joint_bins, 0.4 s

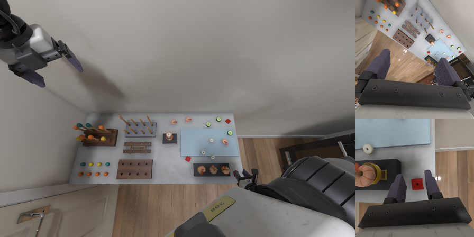R joints -35 52 -67 101 -63 -71 -43, -7 -347 67, 62 -26 -74, -38 -92 0, 40. L joints 107 26 -92 79 -76 98 -127, 593 134 637, 0 0 -100, 0 -100 0, 94. Torso joints 741. Base. Head -30 69. Camera 208 -28 925, 31 -18 -93, -50 -86 0

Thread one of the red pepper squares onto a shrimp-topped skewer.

135 115 129 103 126 138 137 101 128 128 128 128 128 128 128 255 128 128 128 128 128 128
